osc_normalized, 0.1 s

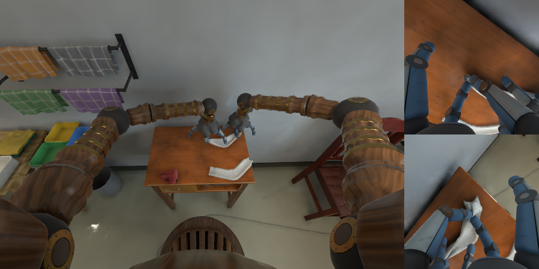R 709 -229 20, 0 0 -100, -100 2 0, 1, tips 0 -12 174, 116 0 177, 0 8 173, -116 0 177. L 665 -40 28, 0 1 -100, 97 -23 0, 1, tips 0 6 182, 115 0 177, 0 -14 182, -115 0 177. Base. Head 0 54. Camera 105 -12 860, 58 1 -82, 0 -100 -1

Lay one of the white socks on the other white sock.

[-0.013, 0.003, 0.054, 0.000, 0.000, 0.000, 1.00, 0.000, 0.000, 0.000, 0.000, 0.000, 0.000, 0.000, 0.000, 0.000, 0.000, 0.000, 0.000, -0.013, 0.002, 0.052, 0.000, 0.000, 0.000, 1.00, 0.000, 0.000, 0.000, 0.000, 0.000, 0.000, 0.000, 0.000, 0.000, 0.000, 0.000, 0.000, 0.000, 0.000, 0.000, 0.000, 0.000]
